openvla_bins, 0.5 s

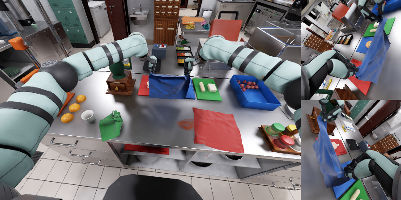R 197 -146 628, 0 67 74, -37 -69 63, 0, tips 11 31 105, 20 39 104, 3 42 106. L 9 -159 640, 0 67 74, -52 63 -57, 0, tips 11 -37 103, 21 -37 104, 3 -38 105. Base. Head 6 46. Camera 1487, 0 -67 -74

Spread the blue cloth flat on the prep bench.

126 170 147 128 127 127 0 128 128 128 128 128 128 128 128 128 126 169 148 126 132 130 1 128 128 128 128 128 128 128 128 128 128 128 128 128 128
